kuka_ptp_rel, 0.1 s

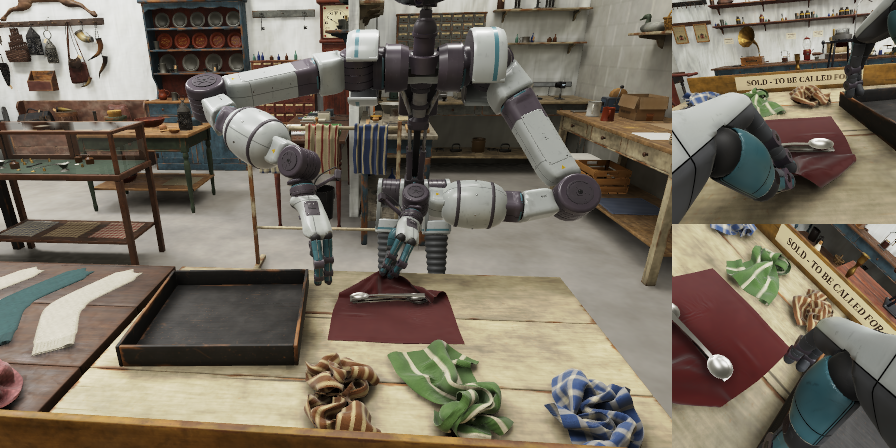R joints 86 69 -96 120 49 -49 46, 583 -267 910, -9 -3 -100, 93 34 -9, 109, tips 21 -5 153, 30 125 155, 6 124 154. L joints 52 31 -93 124 -27 -84 120, 477 -98 844, 41 -42 -81, -91 -27 -32, 0, tips 21 -49 154, 30 -64 155, 6 -61 154. Torso joints 533. Base. Camera 1575 -107 1402, -93 -11 -36, -11 99 -2

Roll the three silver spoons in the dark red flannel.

R: PTP_REL {A1 -0.12, A2 0.17, A3 0.05, A4 0.31, A5 -0.50, A6 -0.04, A7 0.28}
R: GRIP(92.4)
R: SET_thumb({thumb_x 0.1, thumb_y 3.8, thumb_z -0.1})
R: SET_index({index_x -0.1, index_y -3.6, index_z 0.1})
R: SET_middle({middle_x 0.0, middle_y -3.4, middle_z -0.2})
L: PTP_REL {A1 0.56, A2 0.27, A3 0.59, A4 0.53, A5 2.14, A6 0.40, A7 -0.86}
